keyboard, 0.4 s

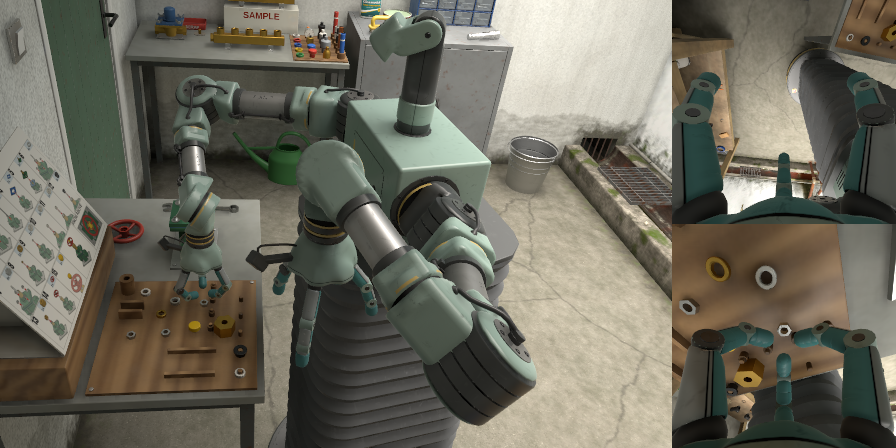R -222 933 1019, 0 100 0, 73 0 68, 26, tips 0 -21 132, 18 11 133, -18 10 132. L 25 602 626, 0 100 0, -73 0 68, 142, tips 0 82 147, 71 -41 147, -71 -41 147. Base. Camera 967, 5 57 82, 100 -9 0

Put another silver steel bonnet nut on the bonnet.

R> d1 f30
